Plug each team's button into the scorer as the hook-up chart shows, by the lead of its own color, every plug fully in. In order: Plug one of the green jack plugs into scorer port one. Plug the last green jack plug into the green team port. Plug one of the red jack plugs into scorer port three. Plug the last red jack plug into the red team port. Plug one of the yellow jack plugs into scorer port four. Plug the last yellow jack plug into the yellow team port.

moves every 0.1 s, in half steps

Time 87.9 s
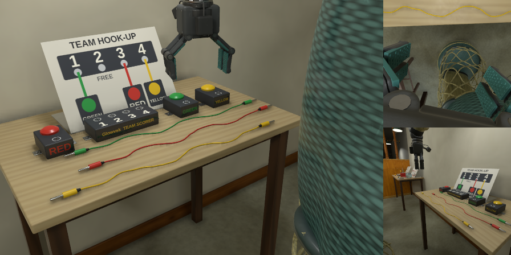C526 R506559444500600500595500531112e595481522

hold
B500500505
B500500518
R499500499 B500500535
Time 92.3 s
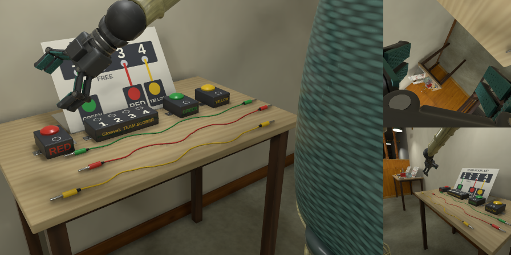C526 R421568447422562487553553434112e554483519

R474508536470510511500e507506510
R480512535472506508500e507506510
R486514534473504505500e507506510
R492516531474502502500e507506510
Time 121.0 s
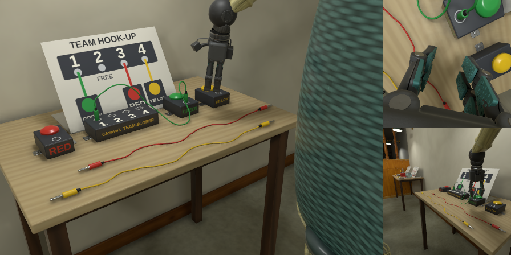C526 R519596537489599511509491599047e622467538

R547488487507486465500
R546488489507484465500
R545490492508484464500
R546494498508486464500e459480481
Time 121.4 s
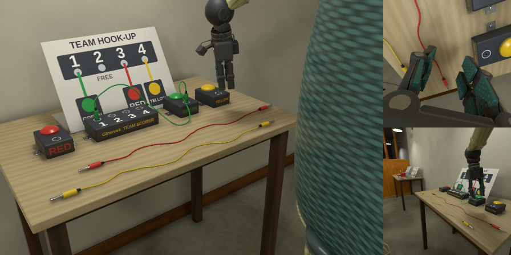C526 R530593535514598517493484598047e616461533

R547500507508486464500
R544504515507486465500
R542504516507486465500
R543506518508486464500e450498486
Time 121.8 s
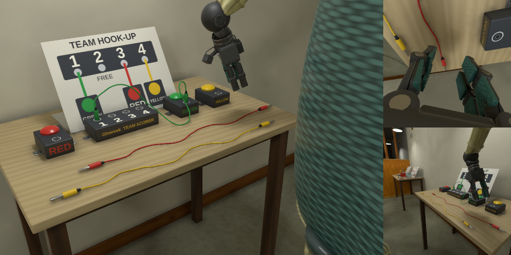C526 R539594538533591523481483597047e607459530

R543506518508486464500e448502487
R543508518508486464500e445502486
R543508518507484465500e444502484
R542508516507484465500e442506485
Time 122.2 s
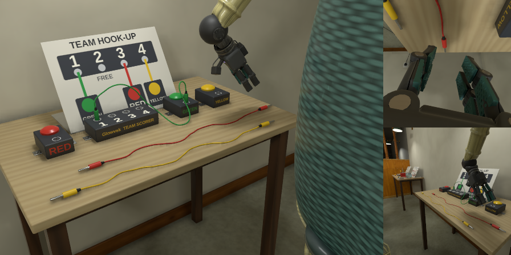C526 R549595542554577534464485592047e597459527

R541508517508486464500e443510487
R543510518508486464500
R542510516507484465500
R540512515508484467500
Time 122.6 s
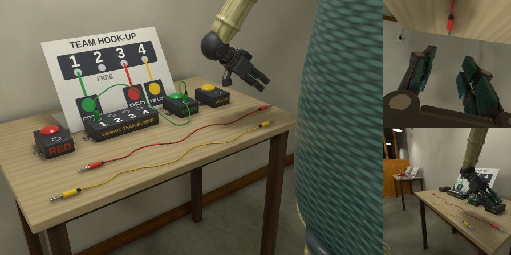C526 R558597546567560544451491587047e585461524

R533518512508486467500
R523530509507488469500e432542495
R510538506507488474500e431550498
R503538501505490479500e437548497
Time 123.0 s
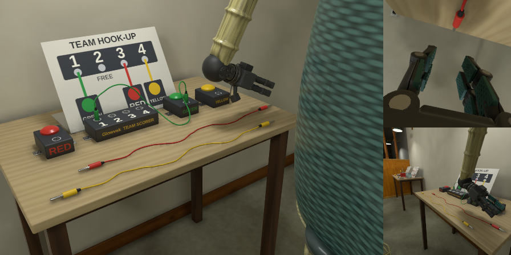C526 R562603548573544552443497582047e571469522

R499530498503492485500e451540496
R499518498503496492500
hold
hold
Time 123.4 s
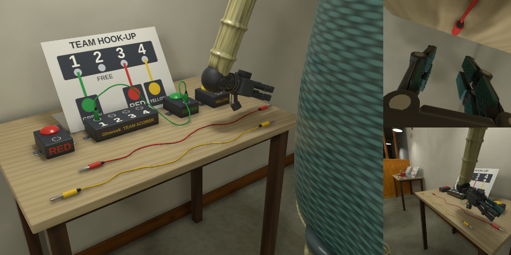C526 R562607548574538555440500580047e565475522

R500500500500500500500
hold
R499504498500500500478
R499512498
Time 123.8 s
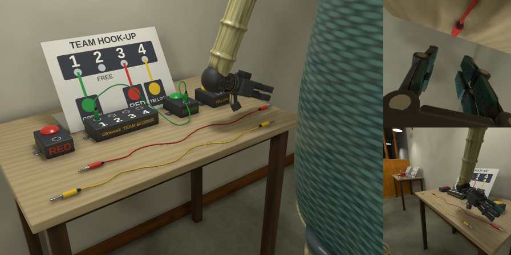C526 R562608548574538555440500580033e564475522

R499524498
R499534498
R499536498e485534510
R499532498e487534509
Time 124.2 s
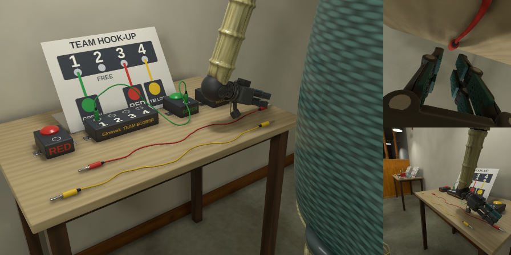C526 R562615547574537555440500580025e561480523

R500524500e489526506
R500516500e493518504
R499510498e497510504
Re498506501
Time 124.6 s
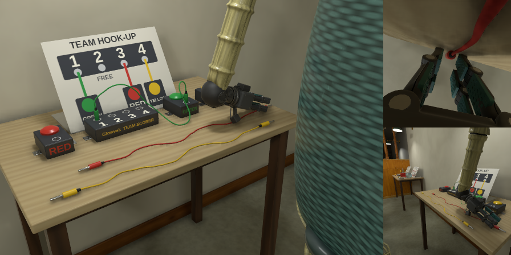C526 R562619547574537555440500580025e560484524

hold
R500500500500500500475
hold
hold
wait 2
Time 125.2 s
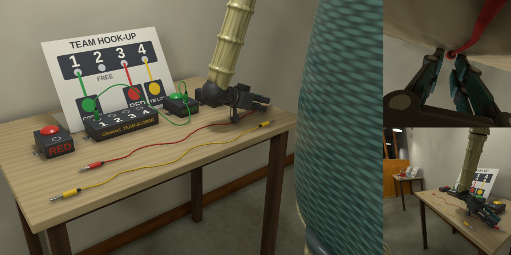C526 R562619547574537555440500580022e560484524

hold
hold
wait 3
R493488495501502502500
R484476490501504506500
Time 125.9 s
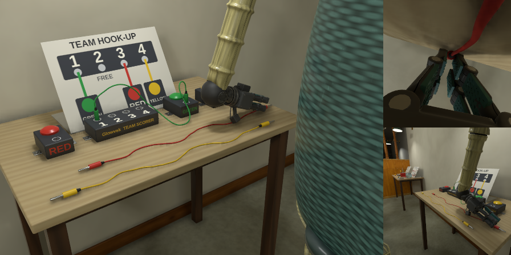C526 R562619547574538555440500580013e560484524

R473456483501506511500e518462491
R465444476502510512500e522452486
R452440473503514519500e526448484
R442442471504518521500e526454484
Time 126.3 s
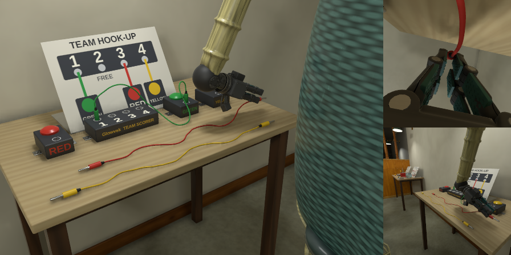C526 R555609543574543552445494583013e564474521

R435450471504520525500e522462486
R428460470504522529500e519468488
R423464470505522531500e513474491
R423466470504522529500e512478494
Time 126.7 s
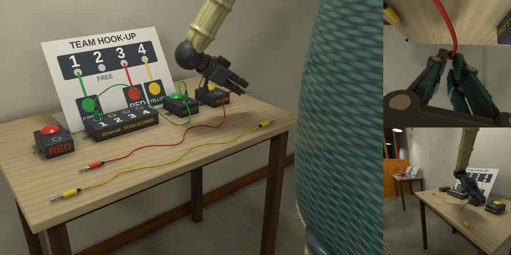C526 R541598536571556543461482590013e568466518

R423468470505524531500e511480492
R425470469503524532500e511480490
R424468467503522532500e511480490
R424468467505522531500e509482491
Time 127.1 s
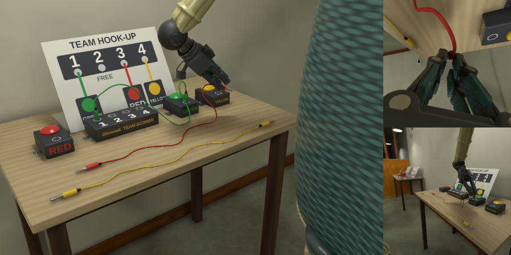C526 R522590529561572532484471594013e570462516

R423472470506524533500e507486492
R424478476503524532500e505488493
R425484481503522532500e502494495
R421488487505522531500e498498496
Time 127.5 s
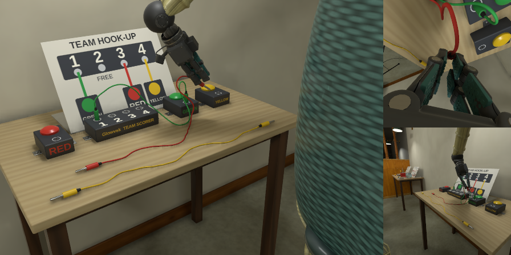C526 R506585523548584526508467594013e570459514

R419492492506522533500e494500497
R419494492504522534500e491502496
R419496492504522534500e490502494
R421498491505522531500e487502493
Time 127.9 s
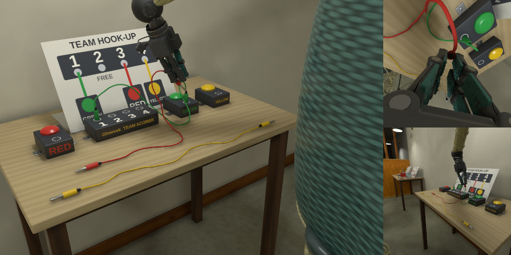C526 R489583521531592522531468590013e568460512

R421498491505522531500e485502492
R420498490504522534500e486500490
R420498490504522534500e483500484
R422500489506522533500e479500482
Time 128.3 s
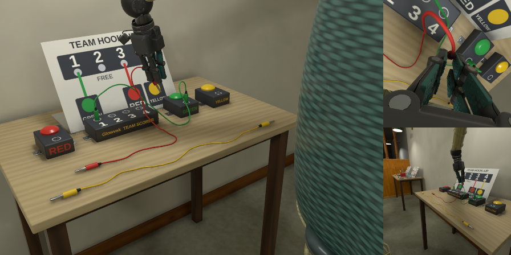C526 R472583519512597522552475582013e564460509

R420502490506524533500
R422504489504524534500
R432510490503522532500
R444516493505520531500e475496474
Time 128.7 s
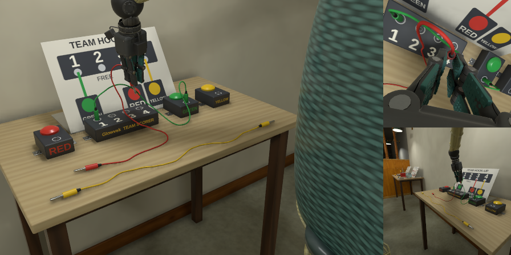C526 R457583517496597524568485572013e558460504

R464528501506518529500
R482536505504516525500
R494532505503512519500
R500522504502508512500
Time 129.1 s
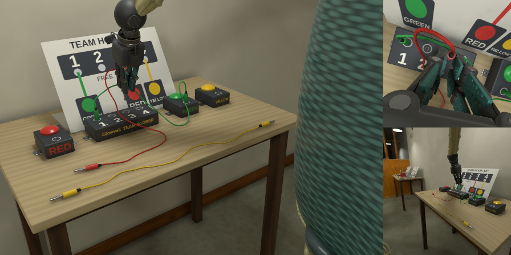C526 R450590517480594529579498561013e554459498

hold
hold
hold
R500502500
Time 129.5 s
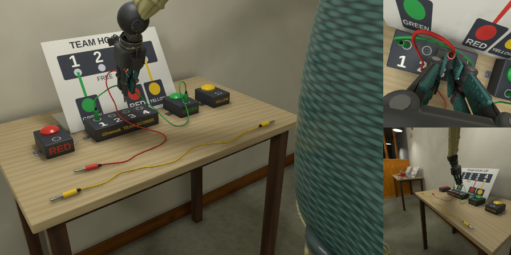C526 R450591517478593530580500560013e553458497

hold
hold
hold
R500504500501500502500
R500512500
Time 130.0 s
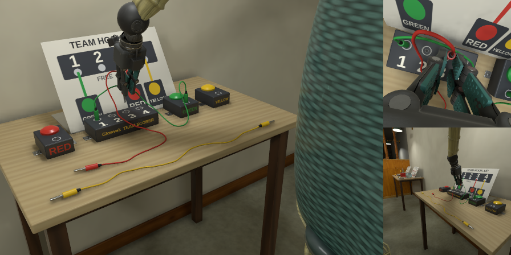C526 R450591517478593530580500560013e553458497

R500520500501502502500
R500524500501502502500
R502526499502500504500e487508493
R502524499
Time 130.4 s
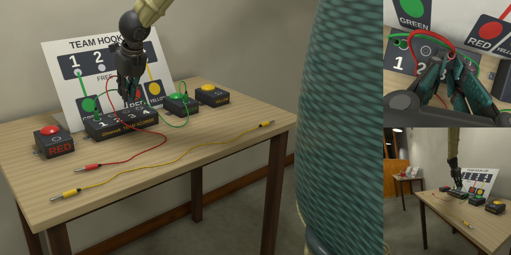C526 R450596517477592530580500560013e550460495

R500522500
R500522500
R500524500
R500524500
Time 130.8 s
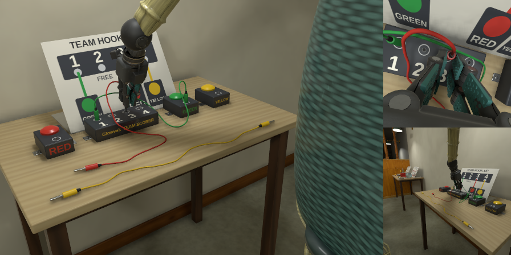C526 R451602517476592531580501560013e547462494

R500526500
R500530500
R500532500
R501536497e486524507
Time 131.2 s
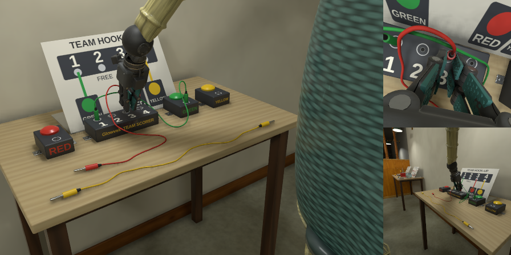C526 R451605517475591532580501560013e544463492

R500538500
R500528500
R500524500
R500522500
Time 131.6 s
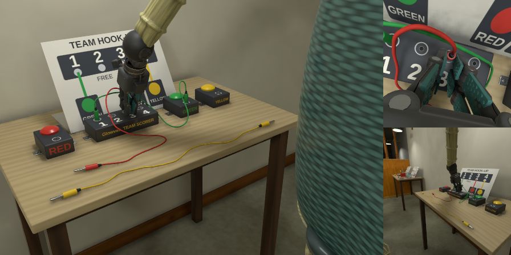C526 R450608517475591533580501560013e542465491

R500510500
R500498500
R500496500
hold
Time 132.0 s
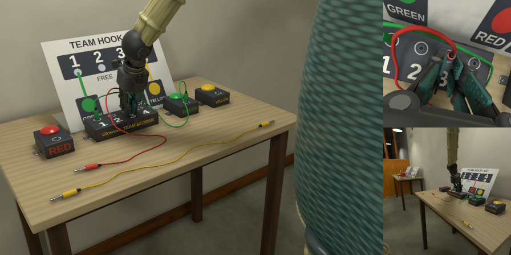C526 R450608517476592531580501560013e544465493

hold
hold
R499496498500500500523
hold
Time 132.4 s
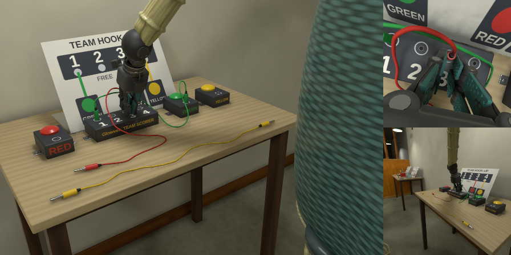C526 R450608517476592531580501560016e544465494

hold
R502502499
R504496495500502500500
R510482488496504502500
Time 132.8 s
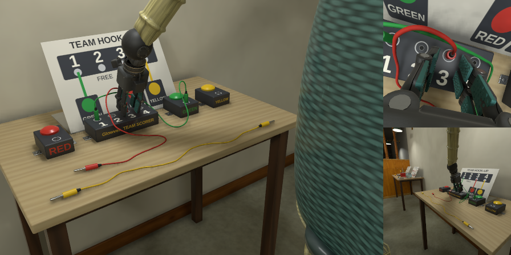C526 R451607517476592531581501559036e544465493

R512468476492506502510
R518458466486510503500e542474521
R518460457480516506500e548478531
R513468455474520507500e544488536
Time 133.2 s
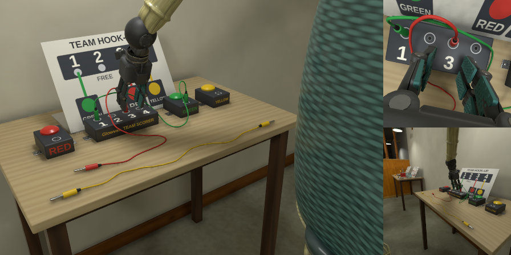C526 R454600511476594525584507554046e552459496

R507482453472522508500e536500540
R504490455472522508500e531508542
R502490456470522507500
R502490456470522507500
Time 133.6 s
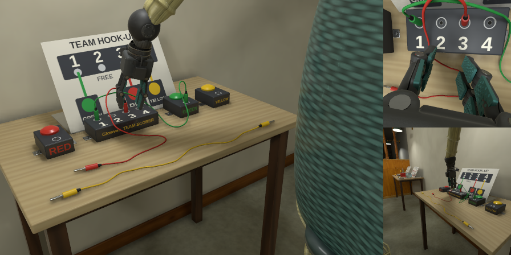C526 R455596500473596508591523534046e559459504

R504490455471524509500
R502490456471524509500
R501492459470522507500
R501494459470522507500
